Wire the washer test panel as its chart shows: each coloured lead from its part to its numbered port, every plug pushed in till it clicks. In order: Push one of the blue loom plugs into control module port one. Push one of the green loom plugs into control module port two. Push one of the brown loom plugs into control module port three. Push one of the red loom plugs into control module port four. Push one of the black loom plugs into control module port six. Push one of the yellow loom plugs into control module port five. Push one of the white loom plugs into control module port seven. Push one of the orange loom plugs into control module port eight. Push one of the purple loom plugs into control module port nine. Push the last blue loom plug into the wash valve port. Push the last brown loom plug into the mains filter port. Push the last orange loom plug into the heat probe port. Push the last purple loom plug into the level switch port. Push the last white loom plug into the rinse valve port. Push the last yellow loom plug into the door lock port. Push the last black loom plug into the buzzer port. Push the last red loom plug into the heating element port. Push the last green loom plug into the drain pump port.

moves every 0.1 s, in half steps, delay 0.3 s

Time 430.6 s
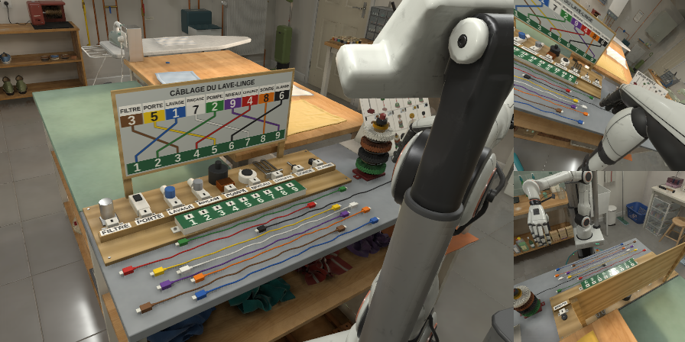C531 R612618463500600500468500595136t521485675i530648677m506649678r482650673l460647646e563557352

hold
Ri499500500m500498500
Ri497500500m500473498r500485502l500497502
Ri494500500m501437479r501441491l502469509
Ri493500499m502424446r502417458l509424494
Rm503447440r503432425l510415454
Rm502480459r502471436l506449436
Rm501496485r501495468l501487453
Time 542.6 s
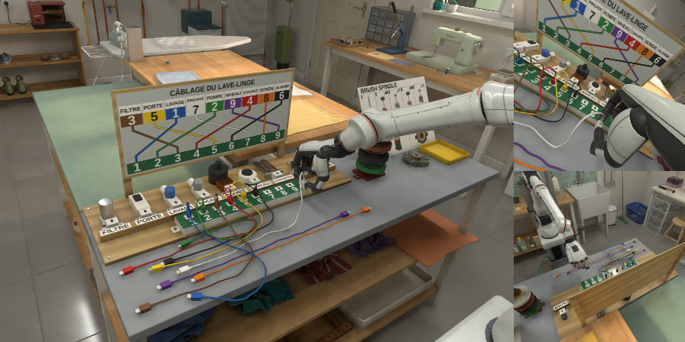C531 R544655497486599498446494584001t523550654i526582656m509564589r486561580l469559572e640550403

R451522539
R458520532
R476512516
hold
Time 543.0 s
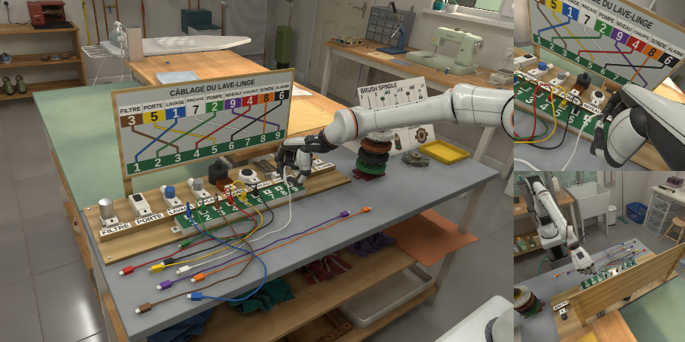C531 R531657505479597492446495584001t523550654i526582657m509564589r486561580l469559572e632556413

R504502496t503523488
Rt502519491i504481489m500501499r500501498l500501499
Rt502515493i503485492m500501497r500501497l500501498
Rt501511495i502488494m500501498
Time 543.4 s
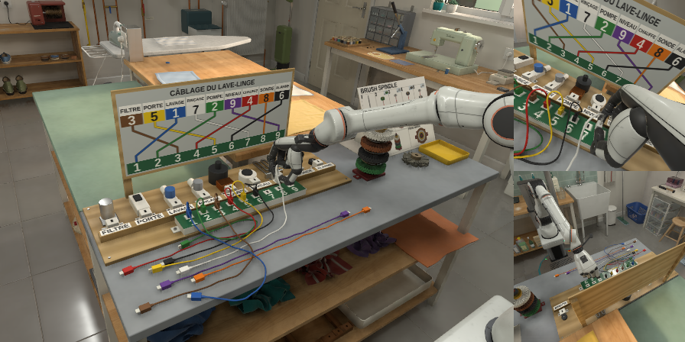C531 R526659509479597493447495584001t523550654i526582657m509564589r486561580l469559572e627560417

R501500499r499500500l501500500
R492510500500502500500m500500501
R479524505500506500500
R473534507499508499500
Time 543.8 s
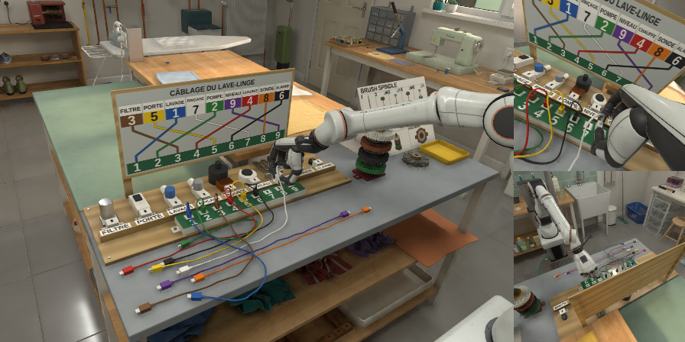C531 R526660508479597493447495584002t522550654i526582657m509565587r486562577l468560571e627560417

R476532507499508499500t502512495m500499501r500500501l501499501
R483524506t503514494i503485492
R492518503500502500500t503517492i504482490
R499512501
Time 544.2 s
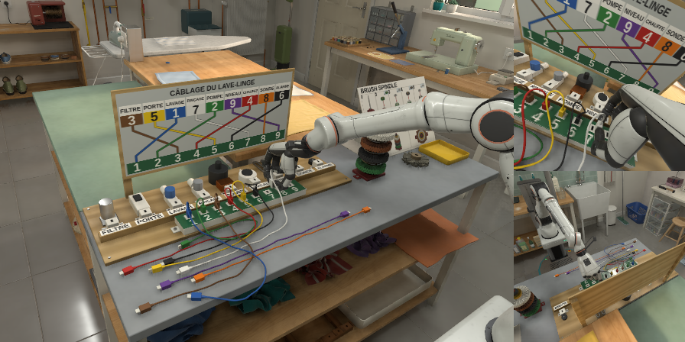C531 R522665510479597492450496587002t522550654i526582657m509565588r485561578l468560571e623563420

R501508501t502513495i501486493m500501499r500501499l500501499
R501508501t502511495i498490494m500501500
R503510500i498489494l501500500
R504514499t503513494i501487492m500499501
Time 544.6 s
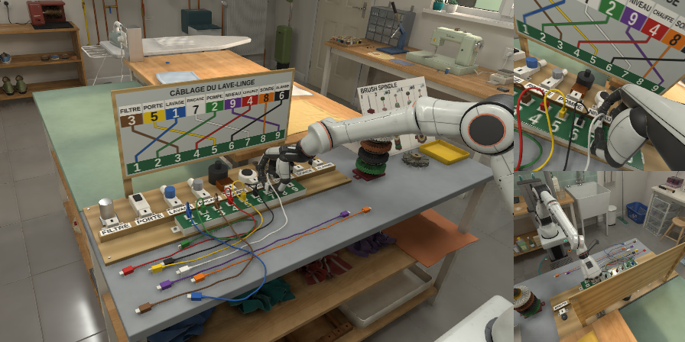C531 R519669511479598492452497587001t522550654i531581657m510564588r485561579l469559572e620566422

R503516497t503516493i502484491
R504516496t503518492i504482490
R504512496500500500500t503521490i504480488r500499500
Rt504523489i503478487
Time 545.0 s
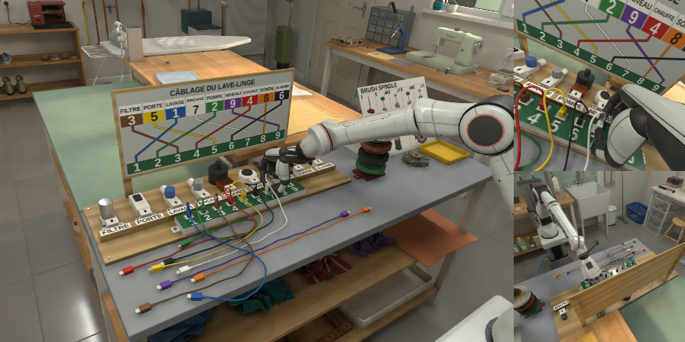C531 R519671511479597493452496587001t522550654i526582656m510564589r486562579l469560572e619566422

R501510496t503524489i500477487
hold
Ri503477486
hold
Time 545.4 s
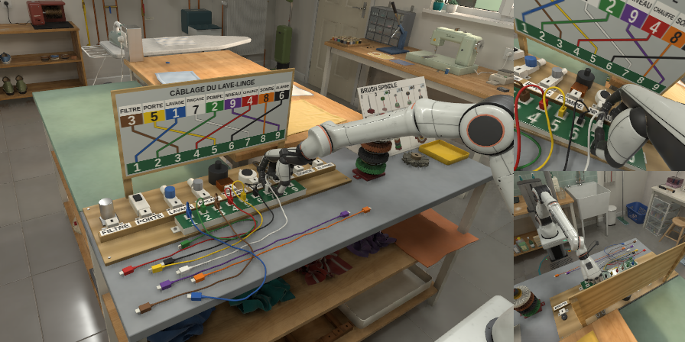C531 R519671511478597493452495588001t522551653i529581656m510564589r486561579l469560572e619566422

R504510499500504500500
R504506499500508500500
R506510497
R506516497
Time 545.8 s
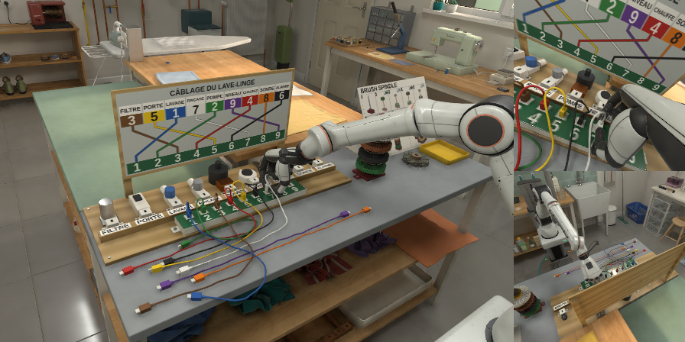C531 R519671511478597493452495587001t521551653i526582657m510564589r486561579l469560572e619566422

R506522497499502499500
R506526497
R506528497
R506528497t507524488
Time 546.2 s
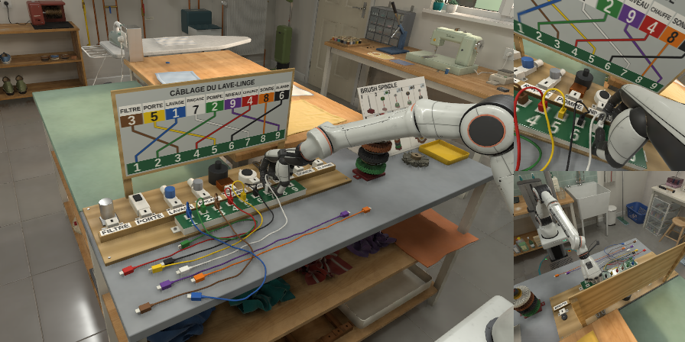C531 R519671511477597494455495589001t521551653i526582657m510564589r486561579l469560572e619566422

hold
hold
R506528497
hold
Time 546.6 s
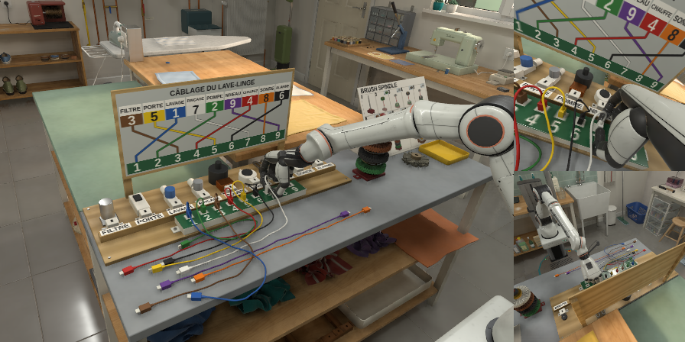C531 R519672511477597495455494589001t521550653i526582656m510564589r486561579l469560572e619566422

hold
R504512499t504515494i503485492
R501498499t501503499i501497499
R501494499t500499500i500501500
R501490499t499498500i499502500
R501488499t500498500i499502500
R501486499t500498500i499502500
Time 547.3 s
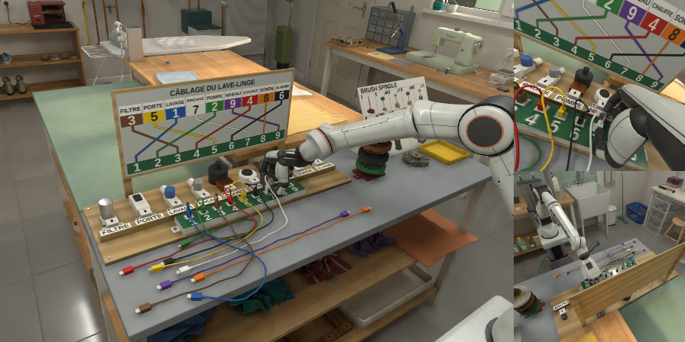C531 R519672511478597494455495589001t522550653i526581656m510564589r486561579l469560572e619566422

R503482500t501494500i499507500m500499505r500498503l501498503
R504472499t502495501m500499508r500498505l500498504
R510444498501500499500t502497501m499499508r500496507l501497508
R521420498501498496500t502500501i500501500m499500509r500498508l500499505
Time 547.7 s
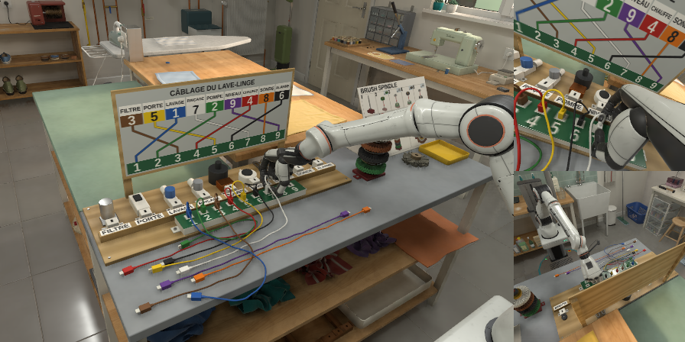C531 R519670511478597494456496589005t521547653i525584657m510564589r486561579l469560572e619566421

R555440495506498489500m500500508r500499506l501500503
R589484492510498481500m500500503r500501505l501500502
R607508490512498479500m500500503r500500503l501500502
R613512490515498476500r500500503l500500502
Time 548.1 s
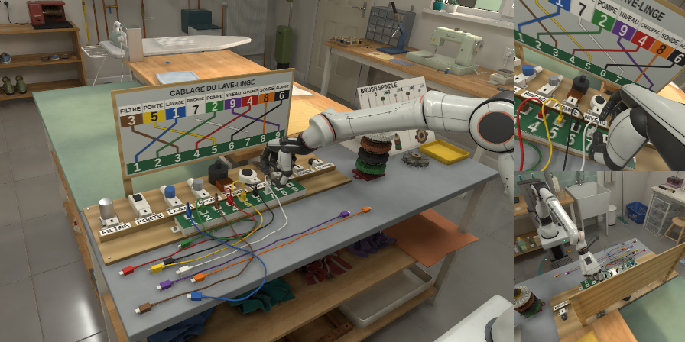C531 R520662511479598495455495589013t523542654i524591657m509562597r486557586l469556578e623562418

R613514490514498474500r500500502l500500502
R614514489514498474500m500500501l500500502
R612514489514498474500
R614514489512498473500l501499501
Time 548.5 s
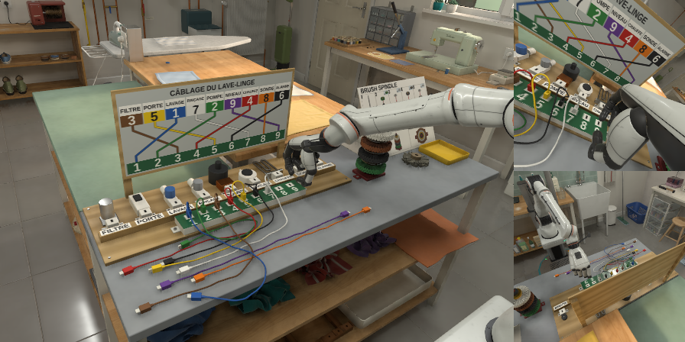C531 R543658509493600504453493588012t524543655i525591657m509562604r486557592l469556582e633554410

R612516489512498473500l501499501
R607520490514498474500
R602528490514500477500
R592538492511500480500
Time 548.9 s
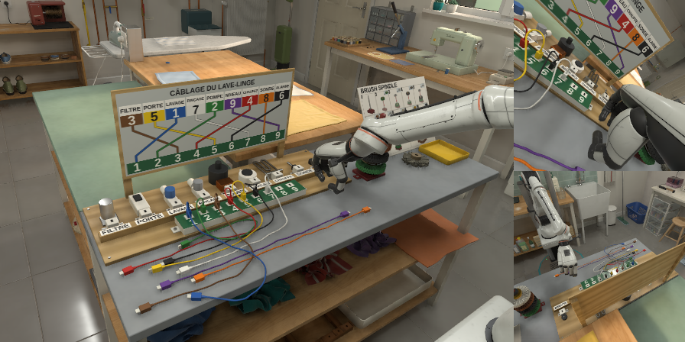C531 R569661507511598515450493586012t524543655i525591657m509562605r486557594l469556584e642549403

R582548493510500481500
R568548493508500483500
R542532494505500489500
R517512497
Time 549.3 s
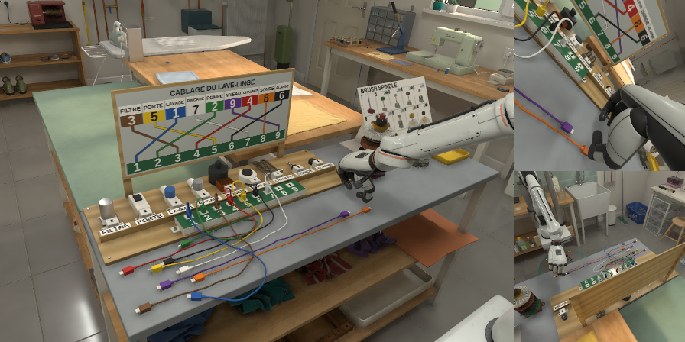C531 R589665506524594523448492585012t524543655i525591657m509562605r486557594l470555584e648547397

hold
hold
hold
R504516499500498500500
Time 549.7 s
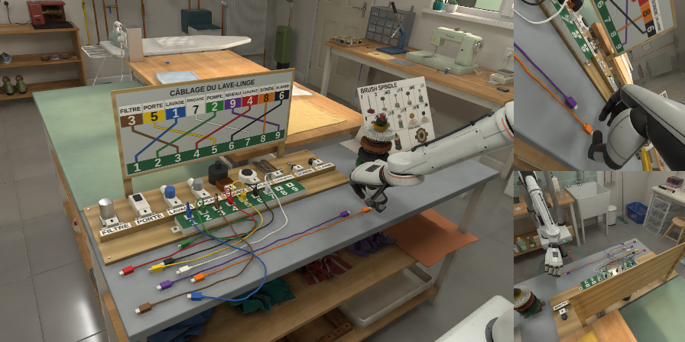C531 R601673505532590528447492585012t524543655i525591657m509562605r486557594l470555584e648547398

R507530496500496500500
R506532497500496500500
R503526497t500502500i500497500
R501516499t500505500i500495500
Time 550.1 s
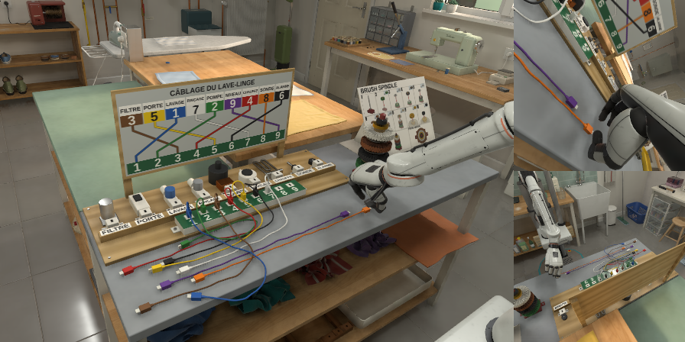C531 R601674505532590528447493584012t524543655i525591657m509562605r486557594l470555584e647548399

R501506499i500495500
Ri501494500
Rt500502500i501494500
R500500500t500502500i501494500
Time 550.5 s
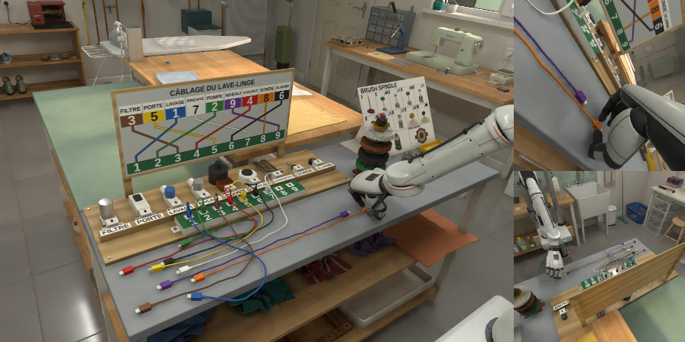C531 R602681504532590528446493584009t524545655i525589657m509562605r486557594l470555584e646549402

Rt500498500i500499499
Rt500501499i500498498m500500499r500500499
Rt501504498i501495497m500500496r500500496l500501497
Rt501506497i501494497m500500495l501501496
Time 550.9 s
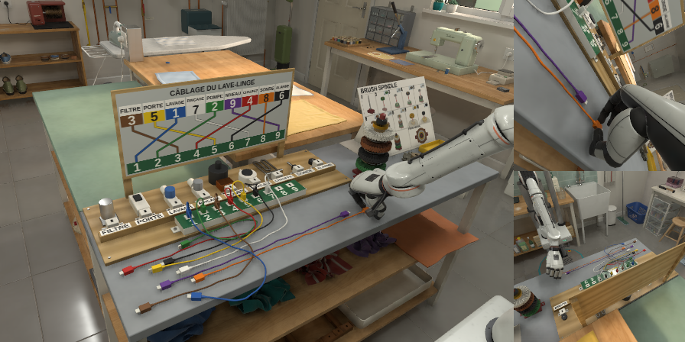C531 R602681504532590528446493584003t524548655i526583657m509562605r486557594l470555584e645549402

Rm500500495r500500496
Rt501507498i501494498m500500496r500500496l501501497
Rm500500496r500500496l501501497
R503496497t501503499i500497499m500500496r500501496l500501497
